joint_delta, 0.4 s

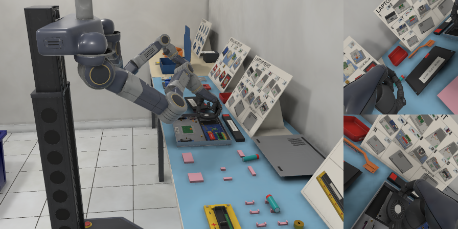R joints -19 60 -60 63 14 -85 70, 529 156 43, 1 1 -100, 100 -1 1, 59, tips 14 4 124, 24 79 125, 6 78 125, -10 42 58, -22 41 52. L joints 76 52 -40 83 58 -90 -31, 460 502 113, 0 0 -100, -99 17 0, 0, tips 17 -41 106, 20 -50 107, 7 -45 63, -10 -43 56, -22 -42 51. Torso joints 530. Base. Camera 219 -1321 620, 9 93 -36, 100 -10 0

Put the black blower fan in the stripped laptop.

R491503497475497510496485t500507500i499498500m500497500r500500500l500500500 L500500500499500500500500t503484489i503514489m500500500r500500500l501500501 B500500500
